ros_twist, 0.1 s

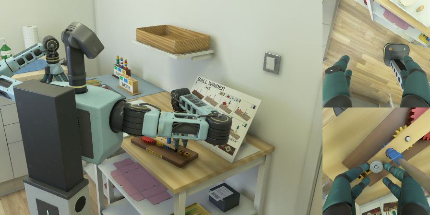R 398 -246 872, 1 0 -100, 83 55 0, 30, tips 18 -23 131, 19 23 131, -19 22 131, -19 -22 131. L 302 370 1046, 0 0 -100, 0 -100 0, 112, tips 19 66 131, 19 -66 131, -19 -66 131, -19 66 131. Base. Camera -819 -806 1620, 81 43 -40, 47 -88 0

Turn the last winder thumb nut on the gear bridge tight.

right_twist: {linear: {x: 0.000, y: 0.000, z: 0.000}, angular: {x: 0.00, y: 0.00, z: 0.00}}
right_gripper: {position: 0.030}
right_thumb: {thumb_x: 0.000, thumb_y: 0.000, thumb_z: 0.000}
right_index: {index_x: 0.000, index_y: 0.000, index_z: 0.000}
right_middle: {middle_x: 0.000, middle_y: 0.000, middle_z: 0.000}
right_ring: {ring_x: 0.000, ring_y: 0.000, ring_z: 0.000}
left_twist: {linear: {x: 0.000, y: 0.000, z: 0.000}, angular: {x: 0.00, y: 0.00, z: 0.00}}
left_gripper: {position: 0.112}
left_thumb: {thumb_x: 0.000, thumb_y: 0.000, thumb_z: 0.000}
left_index: {index_x: 0.000, index_y: 0.000, index_z: 0.000}
left_middle: {middle_x: 0.000, middle_y: 0.000, middle_z: 0.000}
left_ring: {ring_x: 0.000, ring_y: 0.000, ring_z: 0.000}
cmd_vel: {linear: {x: 0.000, y: 0.000}, angular: {z: 0.00}}
